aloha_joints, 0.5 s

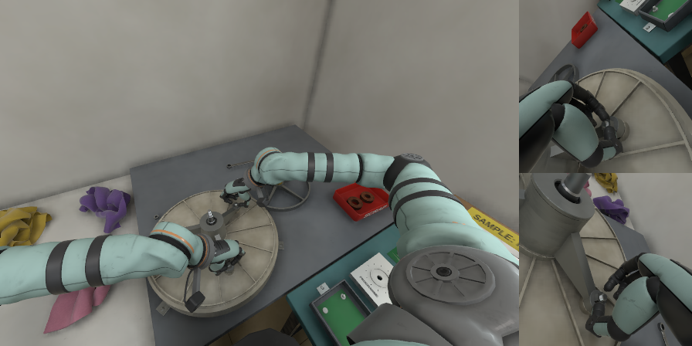R joints 51 67 -56 112 81 -56 28, 478 -190 68, 0 0 -100, 72 70 0, 11, tips 15 23 91, 15 56 91, 6 37 62. L joints 81 28 -85 114 72 -57 46, 318 -99 66, -1 2 -100, -16 99 2, 3, tips 15 -28 89, 16 -49 91, 6 -37 58. Torso joints 278. Base. Head -30 38. Camera 116 -44 562, 62 -39 -68, -49 -87 4
[1.408, 0.491, -1.480, 1.997, 1.249, -0.993, 0.802, 0.03, 0.015, -0.028, 0.089, 0.016, -0.049, 0.091, 0.006, -0.037, 0.058, 0.890, 1.168, -0.971, 1.956, 1.420, -0.972, 0.482, 0.13, 0.015, 0.023, 0.091, 0.015, 0.056, 0.091, 0.006, 0.037, 0.062, 0.278, 0.000, 0.000, 0.000, -0.517, 0.666]

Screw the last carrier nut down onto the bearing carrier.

[1.447, 0.336, -1.414, 1.553, 2.316, -1.279, -0.786, 0.00, 0.015, -0.029, 0.088, 0.016, -0.047, 0.090, 0.006, -0.037, 0.055, 0.891, 1.169, -0.970, 1.956, 1.423, -0.973, 0.481, 0.14, 0.015, 0.023, 0.091, 0.015, 0.056, 0.092, 0.006, 0.037, 0.062, 0.277, 0.000, 0.000, 0.000, -0.519, 0.665]
